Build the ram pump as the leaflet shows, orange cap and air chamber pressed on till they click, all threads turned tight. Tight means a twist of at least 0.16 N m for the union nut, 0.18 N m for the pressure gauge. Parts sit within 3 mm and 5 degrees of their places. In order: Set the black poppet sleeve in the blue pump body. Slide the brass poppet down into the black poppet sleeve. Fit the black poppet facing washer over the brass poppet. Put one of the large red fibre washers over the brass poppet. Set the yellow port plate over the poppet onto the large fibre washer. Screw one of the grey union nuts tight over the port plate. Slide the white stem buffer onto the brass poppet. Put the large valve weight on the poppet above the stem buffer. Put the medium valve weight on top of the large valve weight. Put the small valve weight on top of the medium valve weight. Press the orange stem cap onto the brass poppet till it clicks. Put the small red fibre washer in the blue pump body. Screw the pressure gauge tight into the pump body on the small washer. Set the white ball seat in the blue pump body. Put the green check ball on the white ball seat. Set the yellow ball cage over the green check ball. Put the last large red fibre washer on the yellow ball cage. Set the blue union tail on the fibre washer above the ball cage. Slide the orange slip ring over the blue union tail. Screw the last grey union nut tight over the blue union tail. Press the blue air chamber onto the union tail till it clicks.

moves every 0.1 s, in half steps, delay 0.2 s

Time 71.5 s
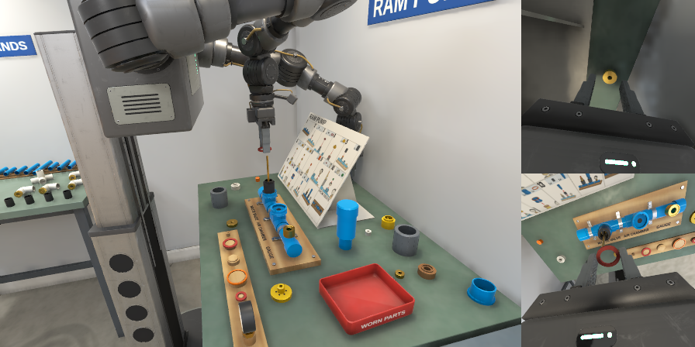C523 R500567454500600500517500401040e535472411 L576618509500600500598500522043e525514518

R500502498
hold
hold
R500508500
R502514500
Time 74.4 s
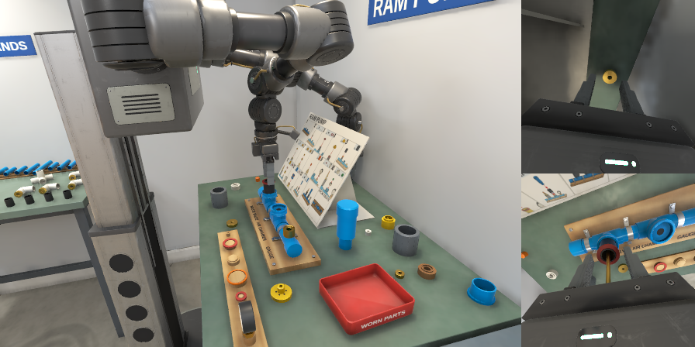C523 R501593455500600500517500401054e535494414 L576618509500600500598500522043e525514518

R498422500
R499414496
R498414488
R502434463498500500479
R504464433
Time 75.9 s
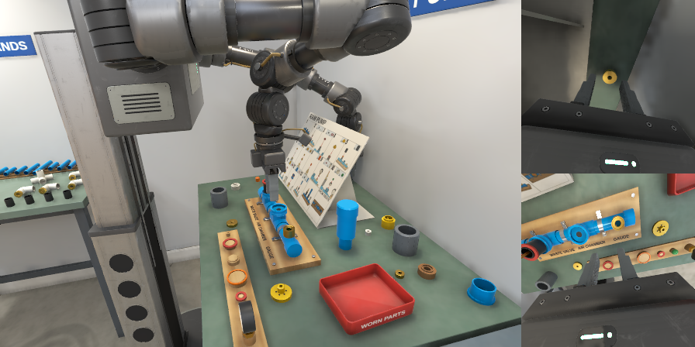C523 R503586408500600501519501402033e545489376 L576618509500600500598500522043e525514518

R506564404500498500500e474560366
R504566404e461554362
R504566408500498500500
R503564415e430556361
R503556429e427552382
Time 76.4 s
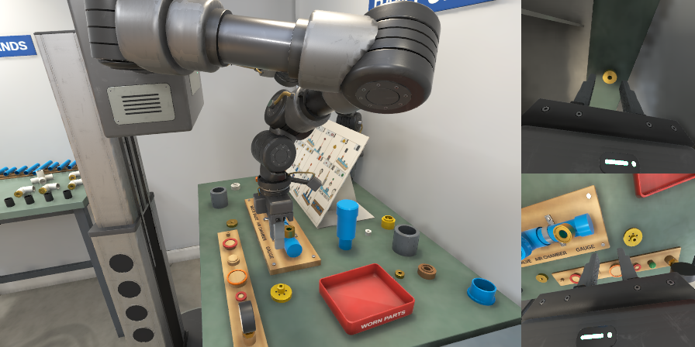C523 R504603383499600500521500402033e540506343 L576618509500600500598500522043e525514518

R503544451
R502528475
hold
hold
hold
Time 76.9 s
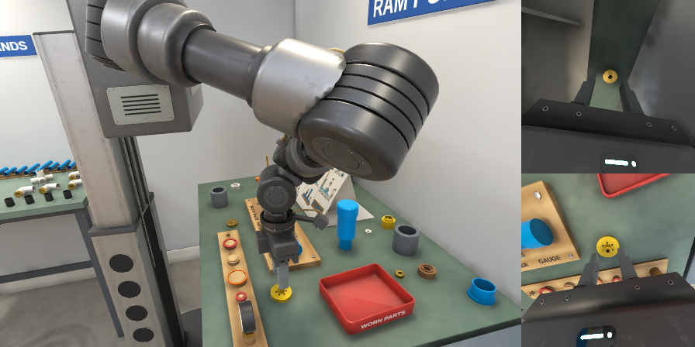C523 R504614369500600500521500402033e525516318 L576617509500600500598500522043e525514518

hold
R498516500
R500532500
R500536502
R500530502
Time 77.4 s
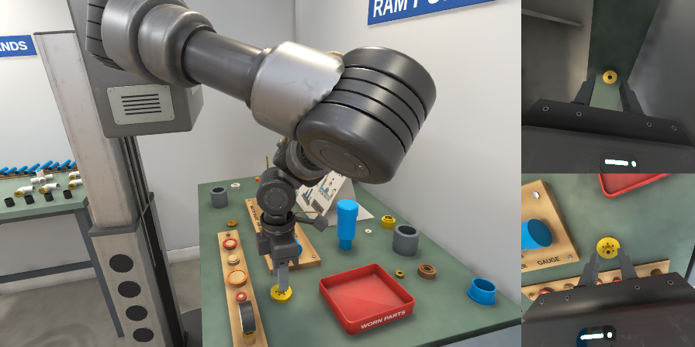C523 R504616370500600500521500402033e525517318 L576617509500600500598500522043e525514518

R500518500
hold
hold
R500498502500500498479
hold
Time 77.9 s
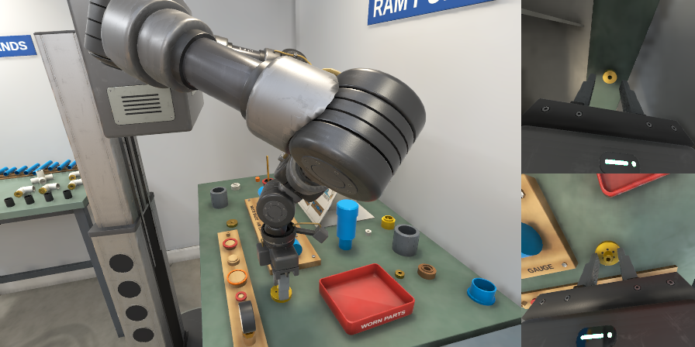C523 R504622370500600500521500402033e523522318 L576617509500600500598500522043e525514518

hold
hold
R498496500
R498480500
R500462500
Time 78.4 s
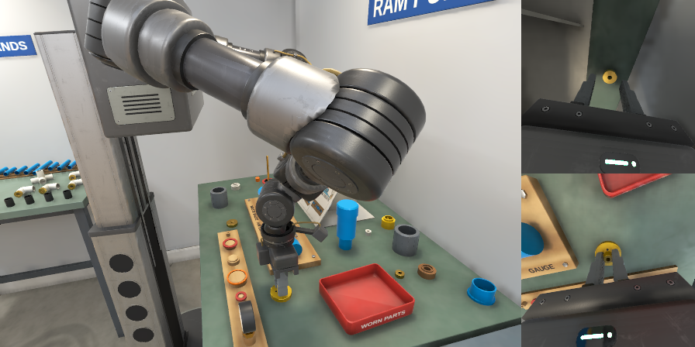C523 R504621370500600500521500402015e523522318 L576618509500600500598500522043e525514518

R499450508
R499446518
R494442543
R492438568e566464603
R491436586e571460635
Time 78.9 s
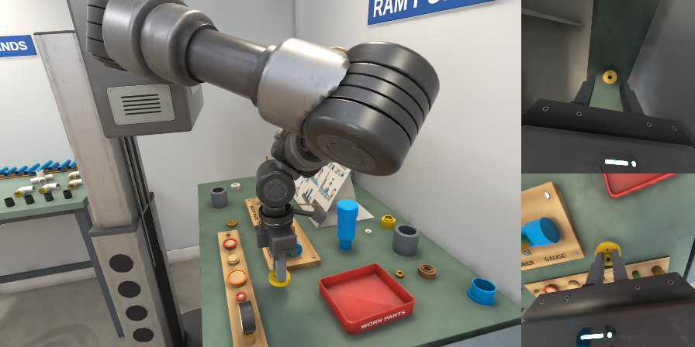C523 R504611372501600500521500402015e526516320 L576617509500600500598500522043e525514518

R490438595e565452650
R489438599e555434662
R488438597500502502500e534416659
R486438597e516414647
R486440597
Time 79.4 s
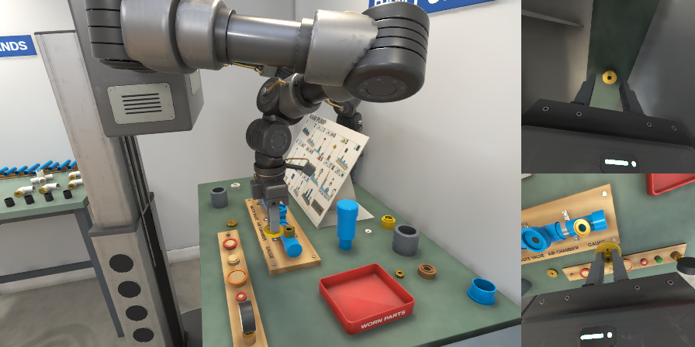C523 R502594395501600500522500402015e543505354 L576618509500600500598500522043e525514518

R488440597500502500500
R488440597
R488442597
R489442599
R489444599
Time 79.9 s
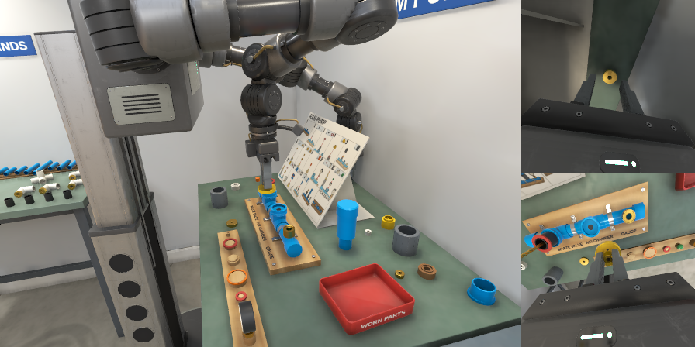C523 R499579420500600500520500402015e544485387 L576618509500600500598500522043e525514518

R489446599500502500500
R488450597
R490456591e468460557
R490470570
R495484545
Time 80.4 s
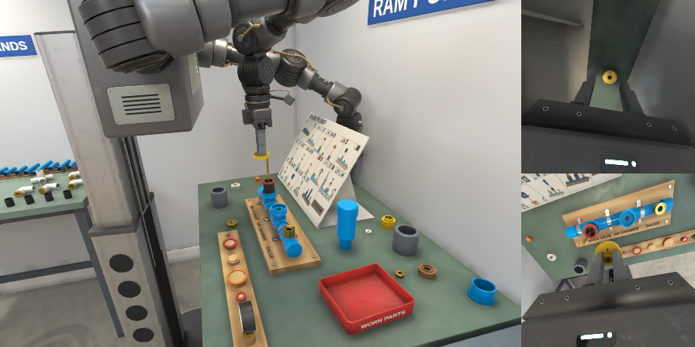C523 R497565446500600499519499402015e536471406 L576618509500600500598500522043e525514518

R497496521
hold
hold
hold
R500500500
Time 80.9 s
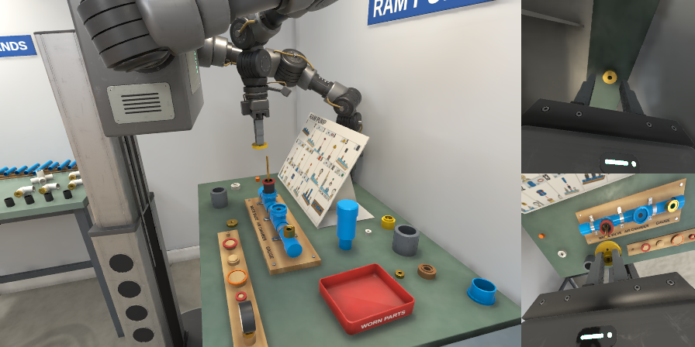C523 R496562454500600500519500402015e532468413 L576618509500600500598500522043e525514518

R506504501
R517510504
R523518505
R523526505
R516526502
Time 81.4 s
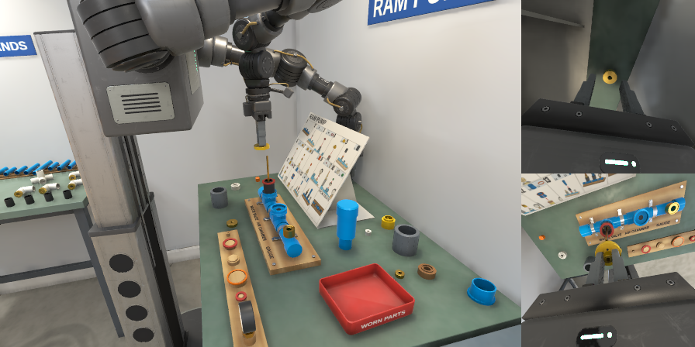C523 R498563455500600500519500402015e533469412 L576617509500600500598500522043e525514518

R508518501
R500514500
R498516500
R498520500
R500528500
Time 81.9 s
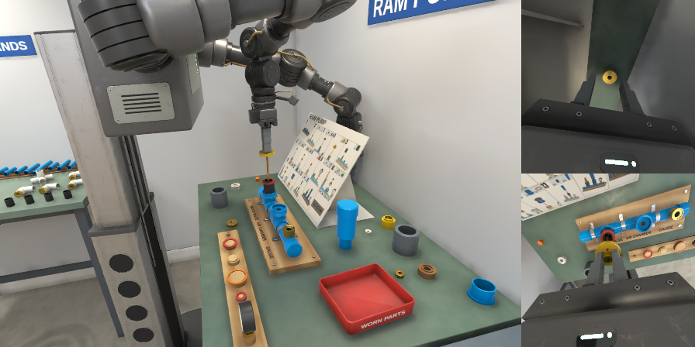C523 R501569455500600500519500402015e534473412 L576617509500600500598500522043e525514518

R502526500
R502514500
hold
hold
hold
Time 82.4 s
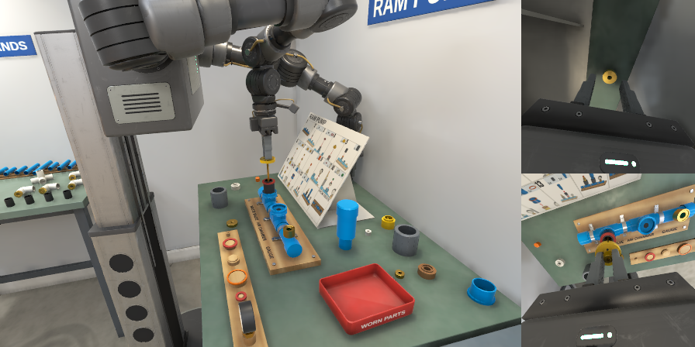C523 R501574455500600500519500402015e534478413 L576618509500600500598500522043e525514518

hold
R500526500
R500552500
R500566500
R500562500
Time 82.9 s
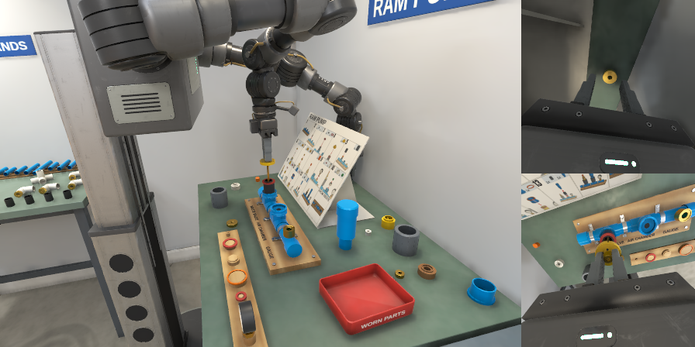C523 R501577455500600500519500402015e534479413 L576617509500600500598500522043e525514518

R498550498
R498534498
R500518500
hold
hold
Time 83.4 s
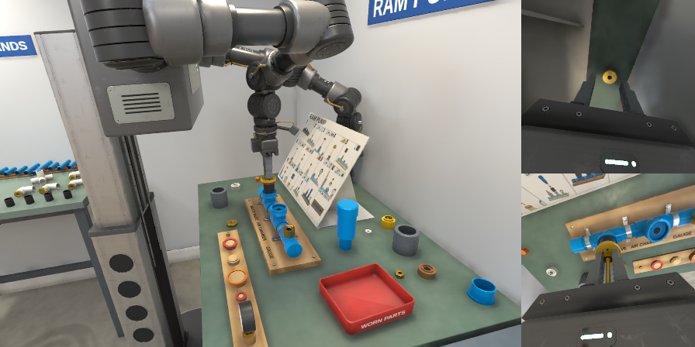C523 R501590455500600500519500402015e534491414 L576618509500600500598500522043e525514518

hold
R500498498500500500514
hold
R500500500
hold
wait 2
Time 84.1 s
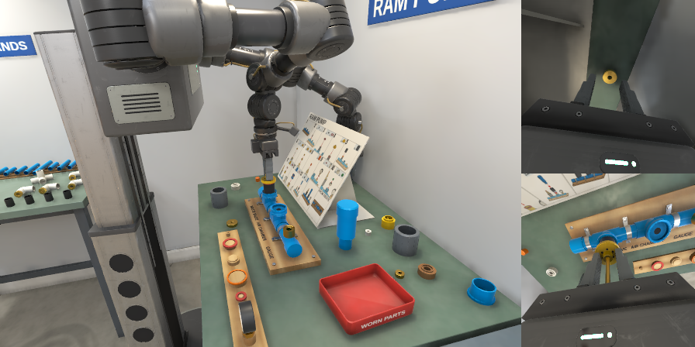C523 R501590455500600500519500402029e534491414 L576618509500600500598500522043e525514518

R500488500
R500468500e502470498
R500444500e501450496
R498424500e499434494
R500420498
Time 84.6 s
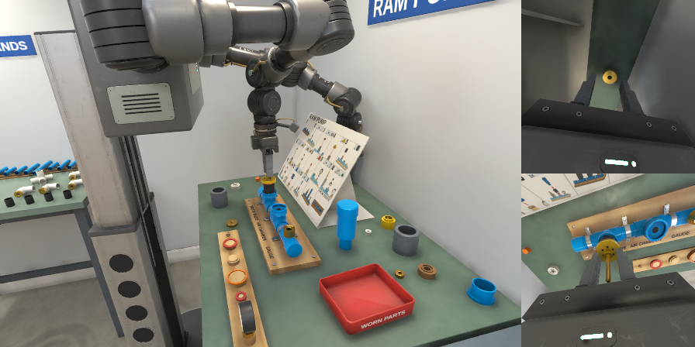C523 R501586455500600500519500402029e534489414 L576618509500600500598500522043e525514518

R502430498
R515456490500498500540
R537484478500496502540
R561508464500492502540
R584524451500484500531
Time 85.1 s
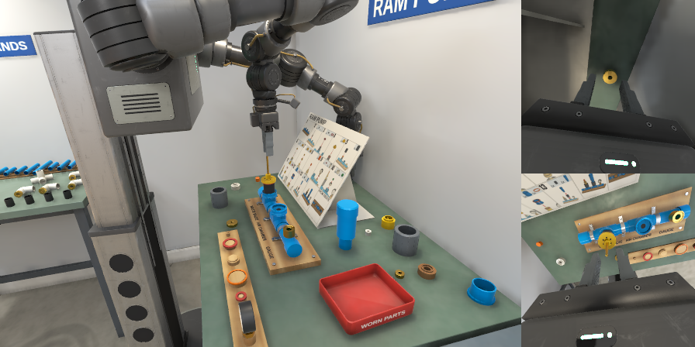C523 R503570454501600500520500402036e535475411 L576617509500600500598500522043e525514518

R593530443500478500500
R596534441500474500500
R595534443500472500500
R595536445500470498500e514508435
R595536445500470498500
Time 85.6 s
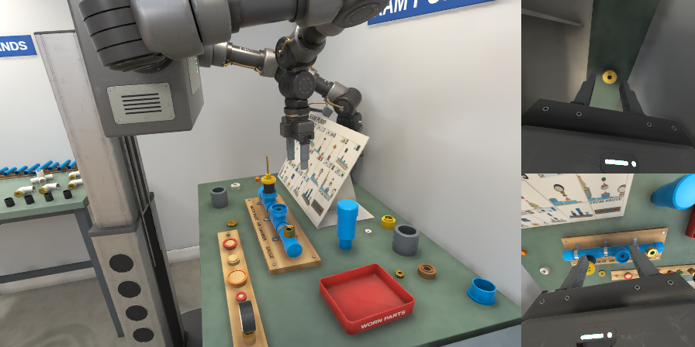C523 R525577441500600500536500407074e542477392 L576618509500600500598500522043e525514518

R595536445500470500500
R595538443500468500500
R595538443502468500500
R593538443502470498500
R593540445500470498500
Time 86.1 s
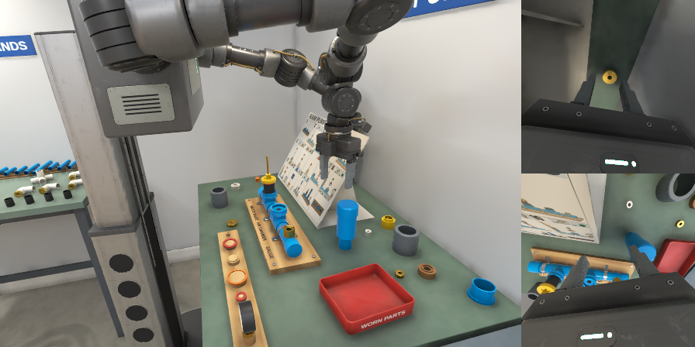C523 R549586426499600500560500420074e545481377 L576618509500600500598500522043e525514518

R593540447500470498500e503534479
R593540447500472500500e502544486
R591542448500474500500e500558490
R585544449500476498500e497562496
R568542457500484498500e497556507
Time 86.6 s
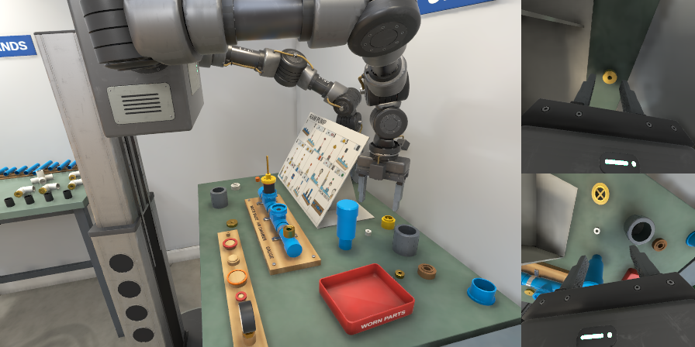C523 R573597412499600500579501438074e545489370 L576617509500600500598500522043e525514518

R548532472500492498500
R526520488
hold
R500502500
hold
